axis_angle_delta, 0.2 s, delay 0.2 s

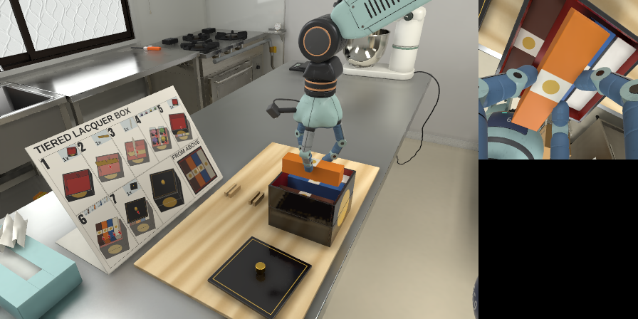R 400 -68 181, 0 0 -100, -20 -98 0, 36, tips 0 -30 146, 19 14 145, -19 14 145. Base. Camera 317 577 553, 32 -80 -50, -94 -35 -4

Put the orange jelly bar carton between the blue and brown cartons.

position: 0.0 0.1 -0.3; rotation: 0.98 -0.19 0.01 0.3; gripper: 2.1; thumb: 0.0 0.8 -0.3; index: -0.3 -0.4 -0.2; middle: 0.3 -0.5 -0.1
base: 0.0 0.0 0.0
